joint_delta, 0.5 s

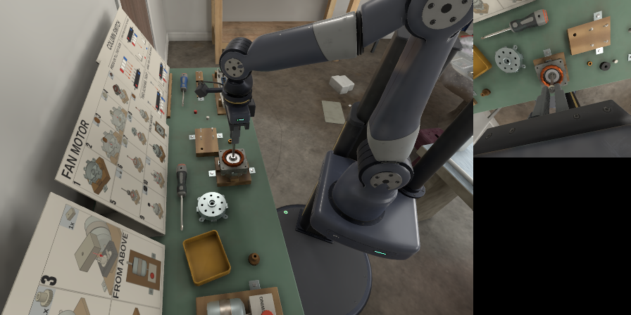R joints 84 17 95 0 68 -24, 101 -378 157, 0 1 -100, -86 -51 0, 13. Torso joints 442. Base. Camera 592 -210 652, -63 -20 -75, -36 93 5

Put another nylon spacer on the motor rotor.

R500537538500425500488 B500500500
